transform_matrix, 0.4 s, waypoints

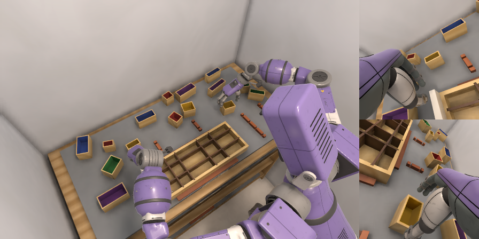R 567 -281 100, -1 0 -100, 41 91 0, 82, tips 15 -2 124, 24 95 125, 6 95 125, -10 40 67. L 572 298 185, -1 0 -100, -100 0 1, 14, tips 14 -28 124, 21 -56 125, 4 -57 126, -10 -40 66. Base. Camera 147 492 1104, 42 -40 -81, -69 -72 0
right matrix: -0.913 0.407 -0.007 0.567 0.407 0.913 -0.001 -0.281 0.006 -0.004 -1.000 0.100; gripper: 0.082; thumb: 0.015 -0.002 0.124; index: 0.024 0.095 0.125; middle: 0.006 0.095 0.125; ring: -0.010 0.040 0.067
left matrix: -0.003 -1.000 -0.007 0.572 -1.000 0.003 -0.004 0.298 0.004 0.007 -1.000 0.185; gripper: 0.014; thumb: 0.014 -0.028 0.124; index: 0.021 -0.056 0.125; middle: 0.004 -0.057 0.126; ring: -0.010 -0.040 0.066
base: 0.000 0.000 0.000

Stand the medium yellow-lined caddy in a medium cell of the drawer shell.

right matrix: -0.916 0.402 -0.006 0.567 0.402 0.916 0.001 -0.281 0.005 -0.001 -1.000 0.075; ring: -0.010 0.040 0.066
left matrix: -0.006 -1.000 -0.005 0.572 -1.000 0.006 -0.005 0.298 0.005 0.005 -1.000 0.185; thumb: 0.014 -0.028 0.125; index: 0.021 -0.057 0.125; middle: 0.004 -0.057 0.125
base: 0.000 -0.001 0.001
